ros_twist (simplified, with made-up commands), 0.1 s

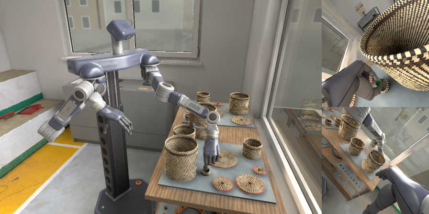R 360 -279 262, 2 3 -100, 71 70 3, 96, tips 15 -12 123, 21 106 124, 4 106 125, -13 107 122, -28 104 102. L 669 11 62, 2 -3 -100, -50 87 -4, 9, tips 15 -29 124, 16 -62 126, 6 -45 62, -10 -43 56, -22 -41 51. Base. Camera 1110 -789 752, -63 67 -39, 73 68 -1

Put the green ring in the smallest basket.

right_twist: {linear: {x: 0.000, y: 0.000, z: 0.000}, angular: {x: 0.00, y: 0.00, z: 0.00}}
right_gripper: {position: 0.096}
right_thumb: {thumb_x: 0.000, thumb_y: 0.000, thumb_z: 0.000}
right_index: {index_x: 0.000, index_y: 0.000, index_z: 0.000}
right_middle: {middle_x: 0.000, middle_y: 0.000, middle_z: 0.000}
right_ring: {ring_x: 0.000, ring_y: 0.000, ring_z: 0.000}
right_little: {little_x: 0.000, little_y: 0.000, little_z: 0.000}
left_twist: {linear: {x: 0.002, y: -0.006, z: -0.037}, angular: {x: 0.00, y: 0.00, z: 0.00}}
left_gripper: {position: 0.000}
left_thumb: {thumb_x: 0.000, thumb_y: 0.000, thumb_z: 0.000}
left_index: {index_x: 0.000, index_y: 0.000, index_z: 0.000}
left_middle: {middle_x: 0.000, middle_y: 0.000, middle_z: 0.000}
left_ring: {ring_x: 0.000, ring_y: 0.000, ring_z: 0.000}
left_little: {little_x: 0.000, little_y: 0.000, little_z: 0.000}
cmd_vel: {linear: {x: 0.000, y: 0.000}, angular: {z: 0.00}}
